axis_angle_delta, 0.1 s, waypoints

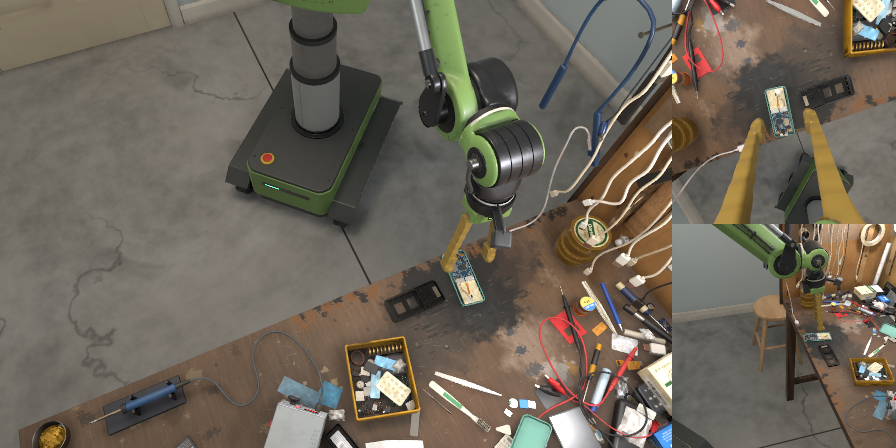R 687 585 92, 11 8 -99, 60 -80 0, 60. Camera 1107 495 866, -45 -17 -88, -36 93 1

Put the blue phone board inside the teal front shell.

position: 0.1 -1.6 3.2; rotation: -0.09 -0.95 0.31 0.6
